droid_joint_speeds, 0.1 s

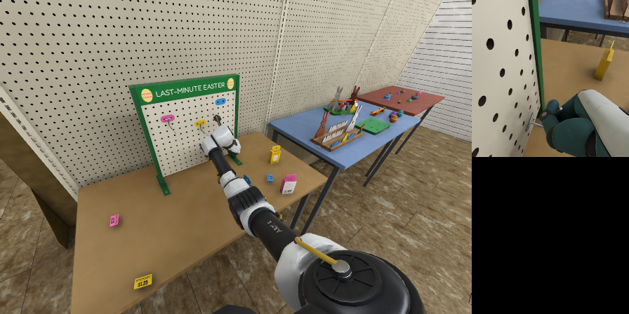R joints 52 19 51 -16 -74 102, 660 -511 918, 55 6 -83, -17 -97 -18, 0, tips 38 79 90, 19 32 79, 5 40 64, -10 38 59, -22 38 54. Torso joints 324. Base. Head -41 35. Camera 85 -62 1438, 59 -53 -61, -65 -76 3

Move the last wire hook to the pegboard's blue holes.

[-0.16, 0.01, 0.29, 0.05, -0.14, -0.01, 1.00, 0.000, 0.000, 0.000, 0.000, 0.000, 0.000, 0.000, 0.000, 0.000, 0.000, 0.000, 0.000, 0.000, 0.000, 0.000, 0.000, 0.000, 0.000, 0.00, 0.00, 0.00]
